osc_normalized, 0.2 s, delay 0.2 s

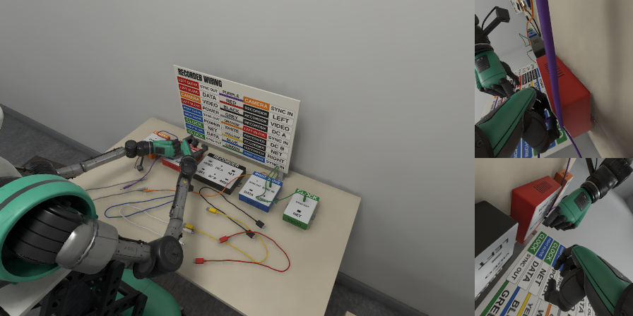R 654 -100 144, 99 -14 -7, 14 99 0, 10, tips 17 29 107, 18 65 108, 7 44 74, -10 40 66, -22 40 59. L 663 40 61, 96 -2 -29, 2 100 1, 0, tips 15 -37 106, 19 -55 108, 7 -45 63, -10 -43 56, -22 -42 51. Base. Camera -30 -670 917, 61 36 -70, 49 -87 -1

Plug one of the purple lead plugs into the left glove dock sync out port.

[0.000, 0.000, 0.000, 0.000, 0.000, 0.000, 0.79, 0.000, 0.000, 0.000, 0.000, 0.000, 0.000, 0.000, 0.000, 0.000, 0.000, 0.000, 0.000, 0.000, 0.000, 0.000, -0.001, -0.001, -0.027, 0.000, 0.000, 0.000, 1.00, 0.007, 0.003, 0.001, 0.000, 0.003, -0.006, 0.000, 0.000, 0.000, 0.000, 0.000, 0.000, 0.000, 0.000, 0.000, 0.000, 0.000, 0.000]
